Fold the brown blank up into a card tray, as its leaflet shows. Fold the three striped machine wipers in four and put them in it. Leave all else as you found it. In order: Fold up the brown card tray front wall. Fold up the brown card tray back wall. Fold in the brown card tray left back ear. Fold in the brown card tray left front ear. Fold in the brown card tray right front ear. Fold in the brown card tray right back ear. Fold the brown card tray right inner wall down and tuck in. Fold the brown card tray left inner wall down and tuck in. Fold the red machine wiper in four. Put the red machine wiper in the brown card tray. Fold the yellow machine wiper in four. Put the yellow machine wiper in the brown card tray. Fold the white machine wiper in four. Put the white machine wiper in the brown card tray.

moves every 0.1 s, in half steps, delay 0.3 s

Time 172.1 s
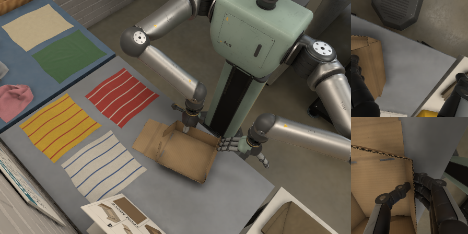C559 R541788405499600498542502591000t500495643i523509645m500510645r477510645e484674423 L597772367500600500590500457126t500603625i523399630m500398629r477399629e654673330

R498508497 Lr500499499
R496508495
R495508494
R495508494
R494508492
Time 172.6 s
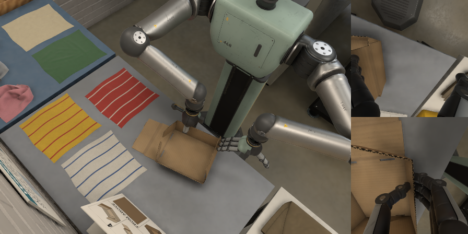C559 R541788404499600499542502591000t500495643i523509645m500510645r477510645e484673423 L597772367500600500590500457126t500603625i523399630m500398629r477398629e654673330

R494508492
hold
R498510497
hold
